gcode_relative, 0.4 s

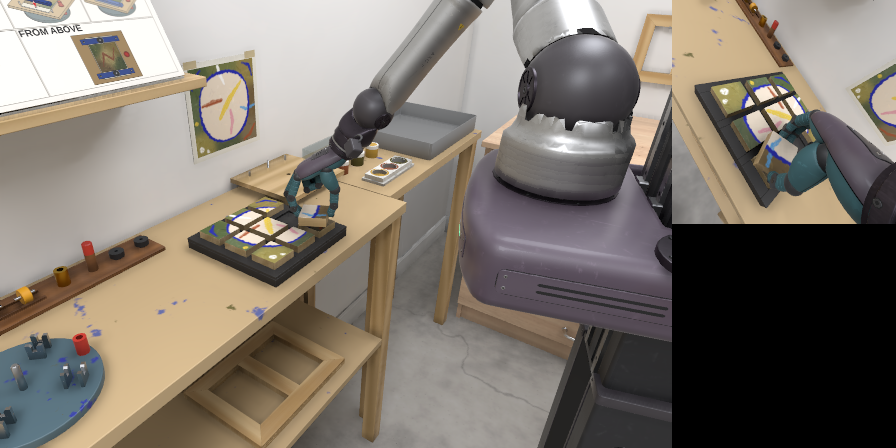R 449 -233 932, -2 -2 -100, 98 19 -3, 51, tips 15 14 124, 24 80 125, 7 80 125, -10 42 56, -22 42 51. Base. Camera 154 585 1385, 25 -84 -49, -95 -30 2

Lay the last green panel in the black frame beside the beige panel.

G91 G1 X3.4 Y-9.3 Z1.4 A-1.4 B0.8 C22.8 S36.2
